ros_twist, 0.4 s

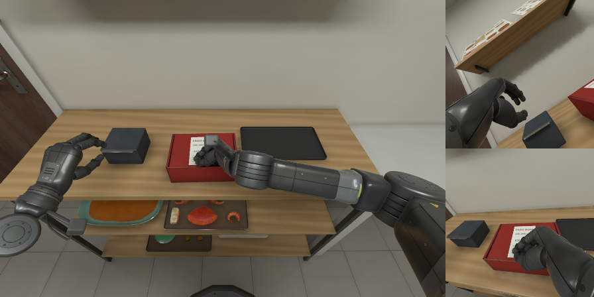R 455 70 97, 10 70 -71, 99 -14 0, 0, tips 17 45 122, 24 53 126, 5 44 121, -10 42 60, -21 40 55. L 423 315 174, 83 -14 -54, -54 9 -84, 17, tips 15 -31 124, 24 -63 126, 6 -63 125, -10 -40 66, -22 -39 60. Base. Head 0 46. Camera 83 2 556, 68 0 -74, 0 -100 0

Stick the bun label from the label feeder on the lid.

right_twist: {linear: {x: -0.013, y: -0.133, z: 0.116}, angular: {x: 0.00, y: 0.00, z: 0.00}}
right_gripper: {position: 0.032}
right_thumb: {thumb_x: -0.002, thumb_y: -0.046, thumb_z: 0.003}
right_index: {index_x: 0.002, index_y: 0.046, index_z: 0.001}
right_middle: {middle_x: 0.000, middle_y: 0.044, middle_z: 0.002}
right_ring: {ring_x: 0.000, ring_y: -0.001, ring_z: 0.008}
right_little: {little_x: -0.001, little_y: 0.000, little_z: 0.005}
left_twist: {linear: {x: 0.001, y: 0.000, z: -0.001}, angular: {x: 0.00, y: 0.00, z: 0.00}}
left_gripper: {position: 0.030}
left_thumb: {thumb_x: 0.000, thumb_y: 0.006, thumb_z: 0.000}
left_index: {index_x: 0.000, index_y: -0.006, index_z: 0.000}
left_middle: {middle_x: 0.000, middle_y: -0.006, middle_z: 0.000}
left_ring: {ring_x: 0.000, ring_y: 0.000, ring_z: 0.000}
left_little: {little_x: 0.000, little_y: 0.000, little_z: 0.000}
cmd_vel: {linear: {x: 0.000, y: 0.000}, angular: {z: 0.000}}
head: {pan: 0.00, tilt: 0.00}
